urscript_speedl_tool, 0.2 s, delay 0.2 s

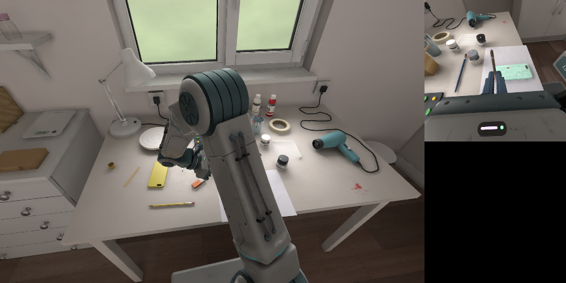R 51 563 461, 86 50 12, 14 0 -99, 5. Base. Head -11 42. Camera 1421, 0 67 74, 100 0 0

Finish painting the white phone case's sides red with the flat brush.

speedl(in_tool([0.001, 0.030, 0.004, -0.02, 0.00, 0.01]), a=5)
rq_move(254)
set_base([0.000, 0.000, 0.00])
set_head([0.00, 0.00])
